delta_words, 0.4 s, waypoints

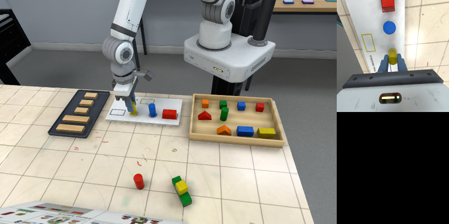R -158 512 551, 0 100 1, -15 1 -99, 23. Base. Camera 566, -3 71 71, 100 4 0

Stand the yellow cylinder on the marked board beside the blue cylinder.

R down 5 away 1 tipaway 0 close 23 B500500500
